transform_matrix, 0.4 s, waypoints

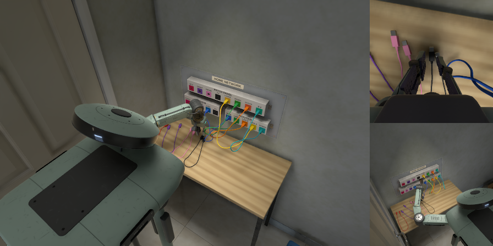R 787 146 58, 21 2 -98, 14 -99 0, 27. Base. Camera -167 -499 1123, 59 48 -65, 59 -81 -6
matrix: 0.968 0.135 0.213 0.787 0.133 -0.991 0.024 0.146 0.214 0.005 -0.977 0.058; gripper: 0.027
base: 0.000 0.000 0.000

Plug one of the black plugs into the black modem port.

matrix: 0.968 0.135 0.211 0.787 0.132 -0.991 0.027 0.146 0.213 0.002 -0.977 0.057
